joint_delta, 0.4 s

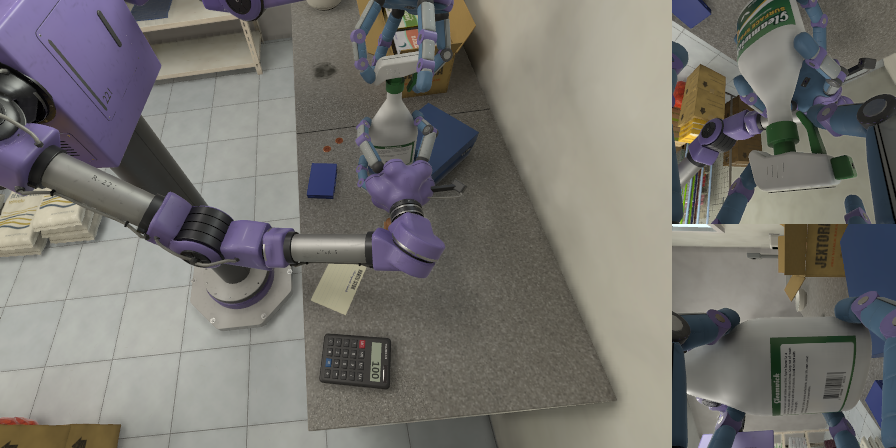R joints 45 10 55 -131 128 -82, 691 -104 226, -10 99 -7, -69 -12 -71, 132, tips 0 -72 180, 82 -3 179, -3 79 179, -69 -1 179. L joints 81 -17 37 156 154 -17, 691 -103 381, -22 -59 -77, 94 9 -34, 70, tips 0 45 178, 123 0 173, -2 -44 176, -122 0 174. Camera 643 -638 803, -9 49 -86, 100 3 -9

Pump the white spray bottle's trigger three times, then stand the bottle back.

R499500502501500505485t500510499i462509496m505464496r523502497 L499500505500495500501t500502500i501500500m500498500r499500499
